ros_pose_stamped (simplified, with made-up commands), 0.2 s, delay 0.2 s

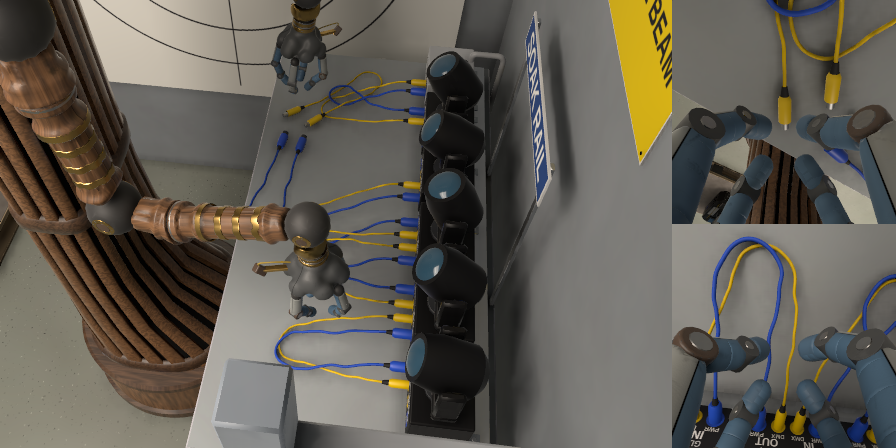R 544 -306 159, 8 1 -100, 57 82 6, 43, tips 0 -31 179, 32 0 179, 1 31 179, -31 0 179. L 387 386 114, -11 -9 -99, 99 -14 -9, 38, tips 0 29 178, 29 0 179, 0 -29 178, -28 0 179. Base. Camera 632 -955 1391, -5 57 -82, 99 12 2
right_pose: {position: {x: 0.5444, y: -0.3057, z: 0.1592}, orientation: {x: 0.301, y: 0.953, z: 0.019, w: 0.038}}
right_gripper: {position: 0.0426}
right_thumb: {thumb_x: 0.0000, thumb_y: -0.0314, thumb_z: 0.1788}
right_index: {index_x: 0.0317, index_y: -0.0004, index_z: 0.1787}
right_middle: {middle_x: 0.0006, middle_y: 0.0308, middle_z: 0.1788}
right_ring: {ring_x: -0.0311, ring_y: -0.0003, ring_z: 0.1790}
left_pose: {position: {x: 0.3865, y: 0.3863, z: 0.1142}, orientation: {x: -0.752, y: -0.656, z: 0.068, w: 0.002}}
left_gripper: {position: 0.0382}
left_thumb: {thumb_x: 0.0000, thumb_y: 0.0290, thumb_z: 0.1785}
left_index: {index_x: 0.0287, index_y: 0.0000, index_z: 0.1792}
left_middle: {middle_x: -0.0001, middle_y: -0.0289, middle_z: 0.1784}
left_ring: {ring_x: -0.0284, ring_y: 0.0000, ring_z: 0.1785}
base: {forward: 0.0000, left: 0.0000, turn_left: 0.000}

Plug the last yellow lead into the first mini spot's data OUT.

right_pose: {position: {x: 0.5446, y: -0.3057, z: 0.1592}, orientation: {x: 0.301, y: 0.953, z: 0.020, w: 0.038}}
right_gripper: {position: 0.0429}
right_thumb: {thumb_x: 0.0000, thumb_y: -0.0309, thumb_z: 0.1781}
right_index: {index_x: 0.0316, index_y: 0.0003, index_z: 0.1783}
right_middle: {middle_x: 0.0005, middle_y: 0.0312, middle_z: 0.1789}
right_ring: {ring_x: -0.0309, ring_y: -0.0001, ring_z: 0.1789}
left_pose: {position: {x: 0.3863, y: 0.3853, z: 0.1007}, orientation: {x: -0.752, y: -0.657, z: 0.057, w: 0.002}}
left_gripper: {position: 0.0380}
left_thumb: {thumb_x: 0.0000, thumb_y: 0.0289, thumb_z: 0.1785}
left_index: {index_x: 0.0286, index_y: 0.0000, index_z: 0.1792}
left_middle: {middle_x: -0.0002, middle_y: -0.0290, middle_z: 0.1784}
left_ring: {ring_x: -0.0280, ring_y: 0.0001, ring_z: 0.1790}
base: {forward: 0.0001, left: 0.0000, turn_left: 0.000}
